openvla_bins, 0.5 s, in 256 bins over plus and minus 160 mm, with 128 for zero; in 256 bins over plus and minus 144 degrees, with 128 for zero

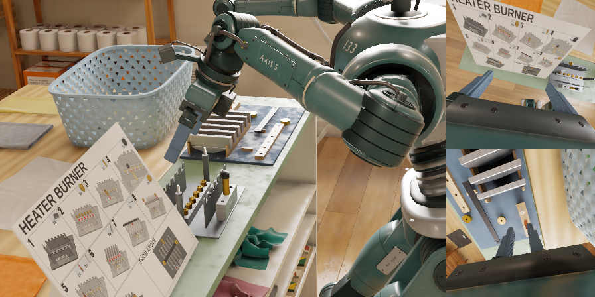R 19 -200 2130, 5 92 39, -93 -10 35, 27. L -66 -14 1239, -41 79 47, 25 -39 88, 110. Base. Camera 792, -5 -92 -40

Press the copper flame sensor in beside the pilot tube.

129 140 148 128 126 127 62 128 128 128 128 128 128 255 128 128 128
